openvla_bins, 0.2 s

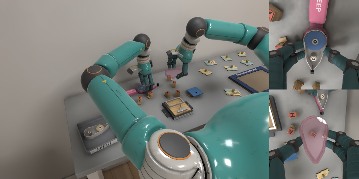R 189 -83 843, -16 61 78, -35 -77 54, 43, tips 0 -30 145, 12 32 146, -12 29 147. L 55 -17 909, 11 77 62, -40 -54 74, 36, tips 0 27 145, 12 -27 147, -12 -24 146. Base. Camera 573, -6 -79 -62

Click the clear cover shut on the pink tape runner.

128 128 128 128 128 128 58 128 128 128 128 128 128 128 128 128 128 127 128 128 128 128 74 128 135 130 128 122 129 128 122 129 128 128 128
